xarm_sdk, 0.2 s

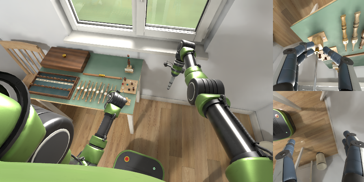R 680 -56 166, 9 1 -100, 99 -14 9, 126, tips 0 -75 146, 12 74 147, -12 74 147. L 465 241 83, 35 -14 -93, 39 92 0, 23, tips 0 20 145, 12 -20 146, -12 -20 147. Camera 99 21 913, 48 15 -86, 29 -96 0
right.set_servo_cartesian([679.9, -56.0, 166.0, 174.9, -1.5, 81.8])
right.set_gripper_position(850)
right.move_thumb(0.0, -74.8, 145.6)
right.move_index(11.5, 73.6, 146.7)
right.move_middle(-11.5, 73.6, 146.7)
left.set_servo_cartesian([465.1, 241.4, 82.7, 179.8, 22.0, 157.2])
left.set_gripper_position(154)
left.move_thumb(0.0, 20.3, 145.4)
left.move_index(11.5, -19.7, 146.3)
left.move_middle(-11.5, -19.6, 146.6)

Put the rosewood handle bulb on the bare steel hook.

right.set_servo_cartesian([679.3, -56.1, 166.3, 174.9, -1.5, 81.8])
left.set_servo_cartesian([465.9, 267.1, 88.0, 180.4, 19.8, 158.0])
left.set_gripper_position(158)
left.move_index(11.5, -20.4, 146.2)
left.move_middle(-11.5, -19.3, 146.8)
